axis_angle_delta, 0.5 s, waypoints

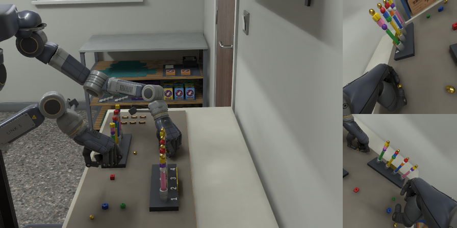R 423 -318 890, 0 0 -100, 100 1 0, 14, tips 17 26 106, 17 68 108, 7 44 74, -10 40 66, -21 39 59. L 596 -28 765, 0 0 -100, -50 87 0, 9, tips 18 -30 107, 18 -64 107, 6 -43 74, -10 -40 66, -21 -39 60. Base. Camera 631 -1270 1462, -1 92 -39, 100 0 -3

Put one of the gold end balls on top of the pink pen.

right position: 0.0 0.0 0.0; thumb: 0.0 0.0 0.0; middle: 0.0 0.0 0.0; ring: 0.0 0.0 0.0; little: 0.0 0.0 0.0
left position: -0.1 0.1 -0.1; rotation: 0.84 0.55 0.00 0.2; gripper: 0.1; thumb: 0.0 -0.5 0.0; index: 0.1 0.8 0.1; middle: 0.0 0.0 0.0; ring: 0.0 0.0 0.0; little: 0.0 0.0 0.0
base: 0.0 0.0 0.0
